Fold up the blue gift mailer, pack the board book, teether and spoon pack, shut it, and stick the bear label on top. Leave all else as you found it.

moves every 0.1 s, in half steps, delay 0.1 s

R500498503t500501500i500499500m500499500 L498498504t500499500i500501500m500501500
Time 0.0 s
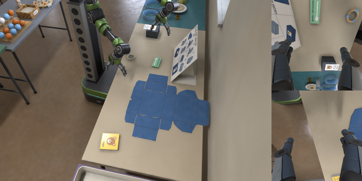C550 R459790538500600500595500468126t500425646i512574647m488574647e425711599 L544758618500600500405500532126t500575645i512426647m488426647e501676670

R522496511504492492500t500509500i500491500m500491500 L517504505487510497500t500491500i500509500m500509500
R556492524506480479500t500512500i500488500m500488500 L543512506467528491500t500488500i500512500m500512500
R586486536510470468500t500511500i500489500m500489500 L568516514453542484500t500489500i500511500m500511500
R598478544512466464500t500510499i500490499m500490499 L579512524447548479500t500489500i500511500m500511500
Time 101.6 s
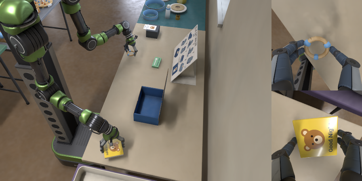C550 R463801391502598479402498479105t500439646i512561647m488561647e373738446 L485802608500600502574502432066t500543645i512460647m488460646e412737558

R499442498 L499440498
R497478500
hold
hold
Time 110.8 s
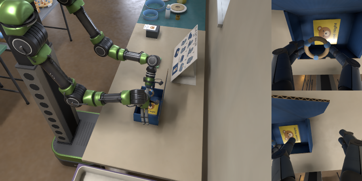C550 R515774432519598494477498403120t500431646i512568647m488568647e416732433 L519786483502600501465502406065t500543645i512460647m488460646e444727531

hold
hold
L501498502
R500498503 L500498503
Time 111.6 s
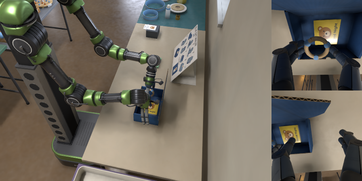C550 R515774432519598494477498403120t500431646i512568647m488568647e416732433 L520786483502600501465502406065t500543645i512460647m488460646e444727531

L495534497499504498500
L496556498
L497570500
L498572501
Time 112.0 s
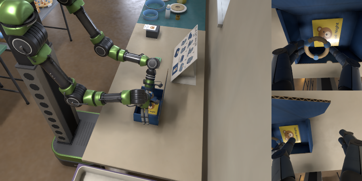C550 R515774432519598494477498403120t500431646i512568647m488568647e416732433 L519793483502600501463501407065t500543645i512460647m488460646e444727531

L498566501
L498552501
L498540501
L497526500
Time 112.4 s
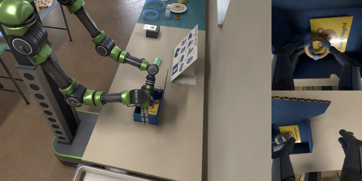C550 R515774432519598494477498403120t500431646i512568647m488568647e416732433 L519804483502600501463501407065t500543645i512460647m488460646e447725530

L497514500
hold
L498500501
hold
hold
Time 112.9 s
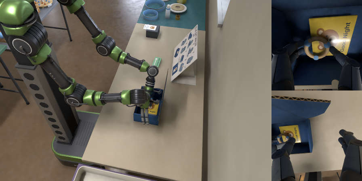C550 R515774432519598494477498403120t500431646i512568647m488568647e416732433 L519808483502600500463501407065t500543645i512460647m488460646e448724529

Lt500494500i500504500m500505500
Lt500499500i500500501m500500501
Lt500502500i500498500m500498500
Lt500503500i500498500m500498500
Lt500504500i500497499m500497499
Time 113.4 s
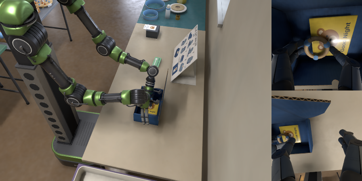C550 R515774432519598494477498403120t500431646i512568647m488568647e416732433 L519808483502600500463501407068t500543645i512458647m488459647e448724529

Lt500506500i500495500m500494500
Lt500506500m500495500
Lt500506500
hold
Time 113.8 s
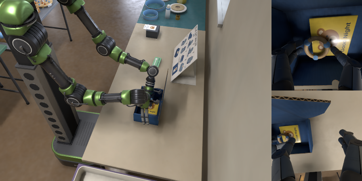C550 R515774432519598494477498403120t500431646i512568647m488568647e416732433 L519808483502600500463501407075t500547645i512455647m488455647e448724529

hold
L498490501
L498472501
L498444501t500498501
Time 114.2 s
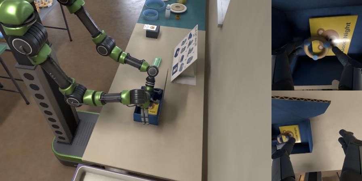C550 R515774432519598494477498403120t500431646i512568647m488568647e416732433 L519807483502600500463501407082t500552645i512453647m488453647e448724529

L497416500t500497500
L497406500
L497412500
L497438503
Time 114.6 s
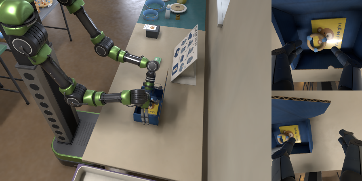C550 R515774432519598494477498403120t500431646i512568647m488568647e416732433 L519795483503600500463501407079t500549645i512453647m488453647e444726531

L498466501
hold
hold
hold
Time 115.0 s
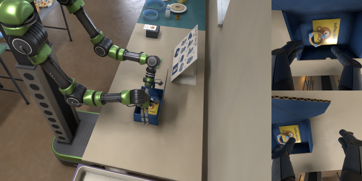C550 R515774432519598494477498403120t500431646i512568647m488568647e416732433 L519787483503600501463501407079t500549645i512453647m488453647e444727531

hold
L485480545493476501500t500505500i500494500m500494500
L473462591487452500500
L465454626489432499500
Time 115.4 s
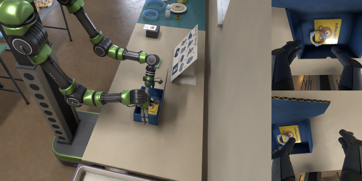C550 R515774432519598494477498403120t500431646i512568647m488568647e416732433 L519786484502600500466501406080t500549645i512452647m488452647e442728532

L468456632495426497500t500502500
L483470629505424496500
L502484627512424496500
L527498625516426495500
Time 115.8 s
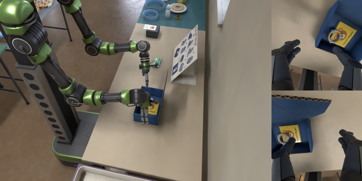C550 R515774432519598494477498403120t500431646i512568647m488568647e416732433 L514779507505600497510496401089t500554645i512447647m488447647e425735543

L541508627518428493500
L552514628518434493500
L556516627515438493500
L557516628515444493500
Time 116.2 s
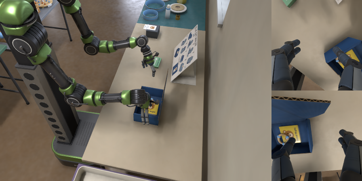C550 R515774432519598494477498403120t500431646i512568647m488568647e416732433 L522780533507599510556505418089t500554645i512447647m488447647e422736546

L555518628514448491500
L553518629514452491500
L549518630511454491500
L544516634509456492500
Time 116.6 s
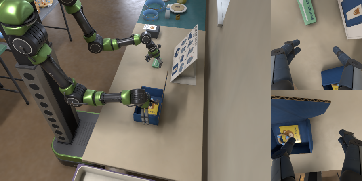C550 R515774432519598494477498403120t500431646i512568647m488568647e416732433 L532783556506598520580507441089t500554645i512447647m488447647e427735549

L538516636508458491500
L531514637508460491500
L523514630507464492500
L513508590505476493500
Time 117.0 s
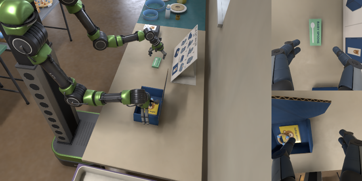C550 R515774432519598494477498403120t500431646i512568647m488568647e416732433 L539786581504597525593505464089t500554645i512447647m488447647e434732554

L505502545
hold
hold
hold
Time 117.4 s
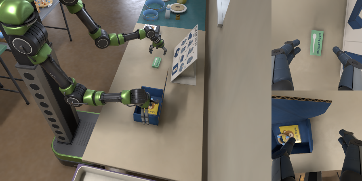C550 R515774432519598494477498403120t500431646i512568647m488568647e416732433 L540787590505596527596503471089t500554645i512447647m488447647e437731557

hold
hold
L499498498
L497498497
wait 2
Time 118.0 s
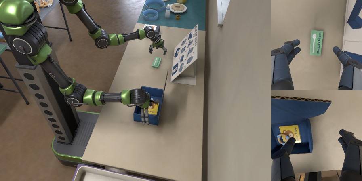C550 R515774432519598494477498403120t500431646i512568647m488568647e416732433 L540787589505596527596503471089t500554645i512447647m488447647e437731557

hold
L495534504t500496500i500503500m500504500
L494570505500502503500t500495500i500504500m500505500
L494594505t500495500
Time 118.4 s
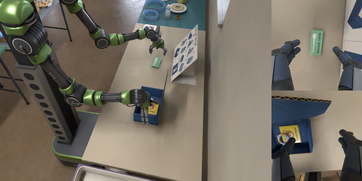C550 R515774432519598494477498403120t500431646i512568647m488568647e416732433 L540788589505596527596503471089t500553645i512448647m488448647e437731557

L496594501500502500500t500495500i500504500m500505500
L496580501t500496500i500504500m500505500
L494562499i500504500
L497540500t500497500i500501500m500501500
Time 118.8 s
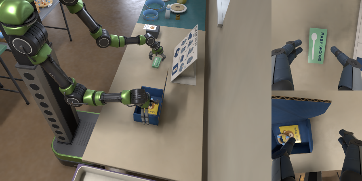C550 R515774432519598494477498403120t500431646i512568647m488568647e416732433 L539804590504596527595505470078t500548645i512452647m488453647e439730558

L499526498t500492500i500505500m500505500
L499512498t500498500i500501500m500502500
Lt500501500i500502500m500501500
Lm500499500
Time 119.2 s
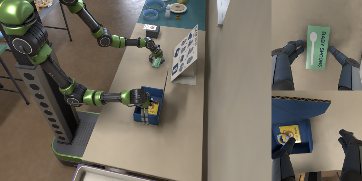C550 R515774432519598494477498403120t500431646i512568647m488568647e416732433 L539812590504596527595504470068t500541645i512456647m488457647e441729558

Lt500503500
Lt500503500m500499500
Lt500496500i500504500m500504500
Lt500488500i500512500m500512500
hold
Lt500488500i500512500m500512500
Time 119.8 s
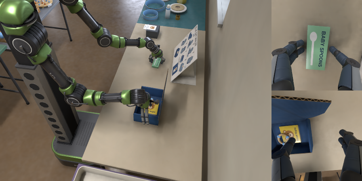C550 R515774432519598494477498403120t500431646i512568647m488568647e416732433 L539812590504596527595504470064t500541645i512460647m488460647e441729558

Lt500497499i500503499m500503499
Lt500494499i500505499m500505499
Lt500490497i500507498m500507498
Lt500489498m500508499
Lt500489498i500509498m500509499
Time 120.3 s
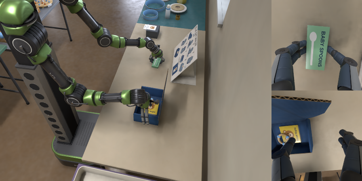C550 R515774432519598494477498403120t500431646i512568647m488568647e416732433 L539812590504596527595504470051t500534645i512466647m488466646e441729558

L497486500
L497472500
L500442500
L500414500
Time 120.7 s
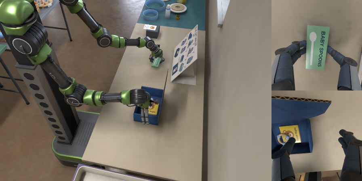C550 R515774432519598494477498403120t500431646i512568647m488568647e416732433 L539810590504596527595504470050t500533645i512467646m488467646e440729558

L500390500
L497388500
L497418500
hold
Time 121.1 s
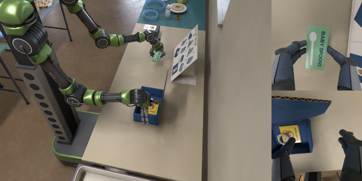C550 R515774432519598494477498403120t500431646i512568647m488568647e416732433 L539793590505596527595504470049t500533645i512467646m488467646e437731557

hold
hold
R491490461 L484494449497512503500
R486480422 L467488398495524504500
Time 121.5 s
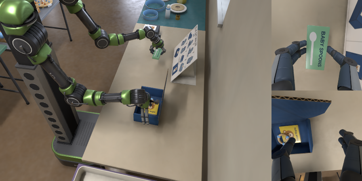C550 R515774432519598494477498403120t500431646i512568647m488568647e416732433 L539788590504596527595504470049t500533645i512467646m488467646e436731557

R480472393 L452484364494534505500
R479472394 L447478358494536505500
R485480427 L444474360494538505500
L441472363494540505500
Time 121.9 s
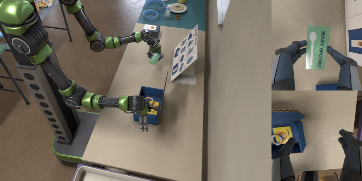C550 R512770417520598494477498403120t500431646i512568647m488568647e416732428 L533786570506597523588505454049t500533645i512467646m488467646e428735552

R498498494 L439470367493542503500
R498498501 L437468368494544502500
L439466367494548502500
L443464363496552501500
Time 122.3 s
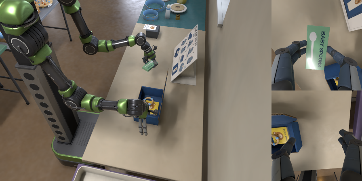C550 R512769412519598494478498403120t500431646i512568647m488568647e417731427 L522781545510598518574505432049t500533645i512467646m488467647e418737547

L451468360496556498500
L461476357497558497500
L477488354499560496500
L494496353498560494500
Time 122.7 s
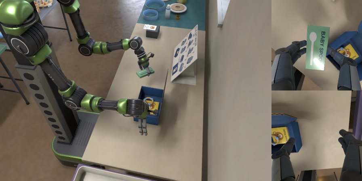C550 R512769412519598494477498403120t500431646i512568647m488568647e417731427 L514775523515598513551504414049t500533645i512467646m488467647e413738545

L509508352498558494500
L520518353498554494500
L524528355499552493500
L524534355499550493500
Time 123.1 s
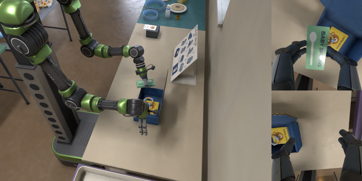C550 R512769412519598494477498403120t500431646i512568647m488568647e417731427 L513776496522597507517503401049t500533645i512467646m488467647e420736540

L522538356501548494500
L517538365499544496500
L510526407500530497500
hold
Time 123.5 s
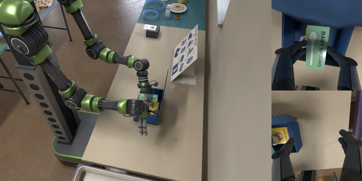C550 R512769412519598494477498403120t500431646i512568647m488568647e417731427 L518782470526597500486504401049t500533645i512467646m488467647e432731529

L501500489499504498500
hold
hold
hold
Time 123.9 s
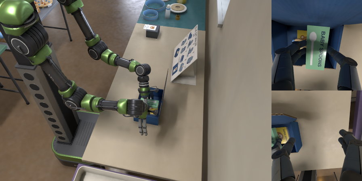C550 R512769412519598494477498403120t500431646i512568647m488568647e417731427 L519785461527596498477504403049t500533645i512467646m488467647e435730526

hold
L500500503
hold
L500498503
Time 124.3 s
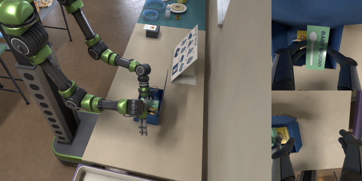C550 R512769412519598494477498403120t500431646i512568647m488568647e417731427 L519785461527596498477504403049t500533645i512467646m488467647e435730526

L500498503
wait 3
L498516501
L500538503500498500500
L498560504
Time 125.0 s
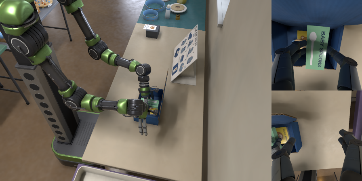C550 R512769412519598494477498403120t500431646i512568647m488568647e417731427 L519785461527596498477504403049t500533645i512467646m488467647e435730526

L497570503
L497572503
L498566501499500498500
L498554501
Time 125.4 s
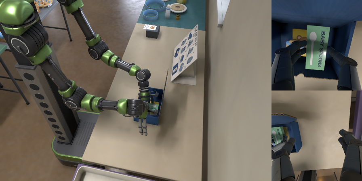C550 R512769412519598494477498403120t500431646i512568647m488568647e417731427 L519796461527596498478504403049t500533645i512467646m488467647e436729526

L497540503
L497524503
L498514501
hold
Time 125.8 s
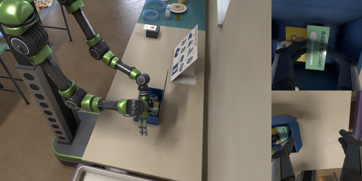C550 R512769412519598494477498403120t500431646i512568647m488568647e417731427 L519806461527596498478504403049t500533645i512467646m488467647e437728525

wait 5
L497498503
hold
hold
hold
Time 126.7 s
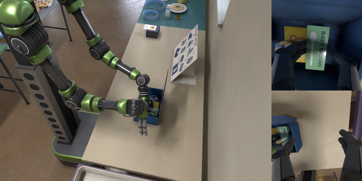C550 R512769412519598494477498403120t500431646i512568647m488568647e417731427 L519807461527596498478504403049t500533645i512467646m488467646e437728525

Lt500495499i500504499m500505499
Lt500501500i500501500m500501500
Lt500502500i500499500m500498500
Lt500502500i500497500m500497500
Lt500503500i500496500m500496500
Lt500505500i500494500m500494500
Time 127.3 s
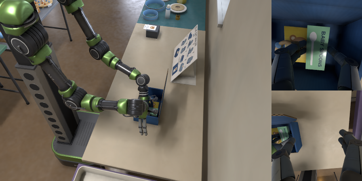C550 R512769412519598494477498403120t500431646i512568647m488568647e417731427 L519807461527596498478504403054t500536645i512465646m488465646e437728525

hold
Li500497500
hold
hold
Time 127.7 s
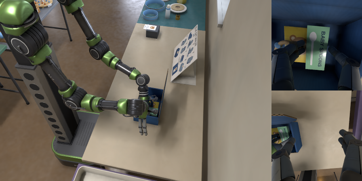C550 R512769412519598494477498403120t500431646i512568647m488568647e417731427 L519807461527596497478504403063t500540645i512460646m488460646e437728525

L498488501
L498470501
L498444501
L497418503
L497408503
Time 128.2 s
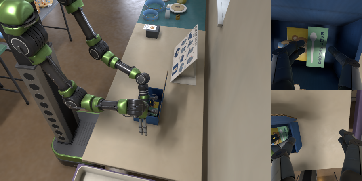C550 R512769412519598494477498403120t500431646i512568647m488568647e417731427 L519804461527596497478504403064t500541645i512460646m488460646e436729525

L497414503
L498438501
L498466501
hold
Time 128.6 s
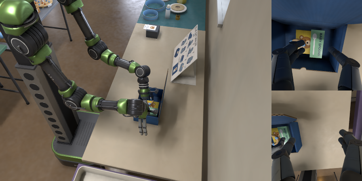C550 R512769412519598494477498403120t500431646i512568647m488568647e417731427 L519787462528596497478504403064t500541645i512460646m488460646e434730527

hold
hold
R504502505504484486500t500504500i500497500m500496500 L505480535475500504500t500496500i500504500m500504500
R509508505508470475500t500512500i500489500m500488500 L511462568455502508500t500495500i500505500m500505500
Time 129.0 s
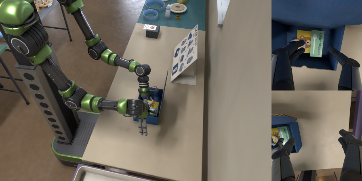C550 R512769412519598494477498403120t500431646i512568647m488568647e417731427 L519786461527596498478504403064t500541645i512460646m488460646e434730527

R515510509511462466500 L521456606452500501500m500505500
R517510515511462463500t500511500i500490500m500489500 L528464624464500490500t500496500i500505500m500505500
R520510515510464458500t500511500i500490500m500489500 L531482637482500484500t500494500i500505500m500505500
R520510515512466457500t500511500i500489500m500488500 L529496638494500479500t500498500i500502500m500502500
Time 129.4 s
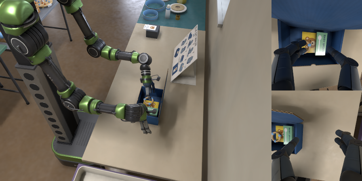C550 R515771414537593505498506400097t500443646i512557647m488556647e414732426 L522780476527593473477479405054t500536645i512465646m488465647e430733537

R521512514510470456500t500511500i500490500m500489500 L528510637503502475500t500494499i500505499m500505499
R521512514511472453500t500511500i500489500m500488500 L527518635509506472500t500501500i500499500m500499500
R521510516509476451500t500511500i500489500m500488500 L533528633510516468500i500499500m500499500
R522510518510480448500t500510500i500489500m500490500 L537534625510526461500t500503501
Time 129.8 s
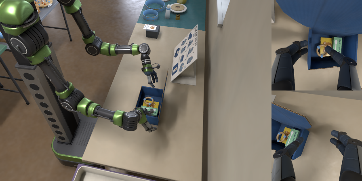C550 R519773417558579520520510403071t500456646i512545647m488543647e412733425 L528780501539587471473481406045t500531644i512469646m488469646e425735545

R522510518510484448500t500505500i500495500m500495500 L544532596502536455500
R523512515508488447500t500504500i500495500m500497500 L549522561493544449500
R522514511506492447500t500503499i500498499m500497499 L552502523482546445500
R518516509504496448500t500507498i500495499m500494499 L552480494472544443500
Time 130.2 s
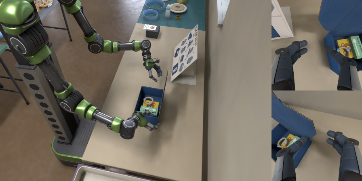C550 R524774420577555532534507406054t500464646i512536647m488534647e411733425 L536786519555575463451493413050t500534645i512467646m488467646e429734549

R509512505501500463500t500501500i500498500m500499500 L551456477465536444500
R503504503501500482500t500499500i500499500 L547442472462530446500
Rt500497501 L531454480471518461500
L514474491
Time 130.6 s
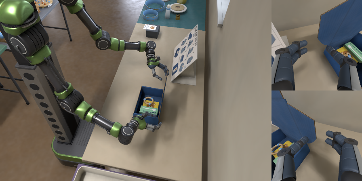C550 R527776421588534534536500407047t500468645i512533647m488532646e411733424 L546779516563544436430498429050t500534645i512467646m488467646e441729553

Rm500501500
hold
hold
hold
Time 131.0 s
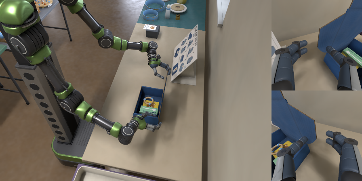C550 R527776421587534534537500407049t500466646i512533647m488533647e411733424 L548776515564534431427500432050t500534645i512467646m488467646e444728554

hold
hold
L499500498
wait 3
R513498526500502500500 L506496469501504502500
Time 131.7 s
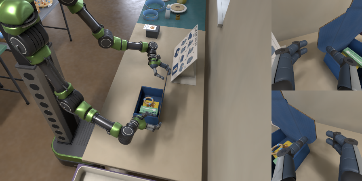C550 R527776421587534534537500407050t500466646i512533647m488533647e411733424 L548776515564534431427500432050t500534645i512467646m488467646e445728554

R527498550500506503500 L514496437503506503500
R533498566 L510496420
R524500565501506502500 L498498427501498502500
R509500549500524500500 L487498452500476500500
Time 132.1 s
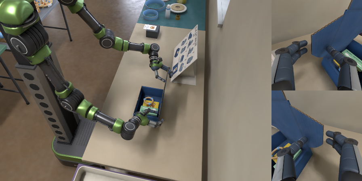C550 R530776427588535533535500406050t500466646i512533647m488533647e411733426 L550776508562535430426499433050t500534645i512467646m488467646e448726551

R495498532500544500500 L481498474500454500500
R485496520500558500500 L476496489500442497500
R481494515499558498500 L475494495500442497500m500501500
R483496514499556498500 L478496495500446497500
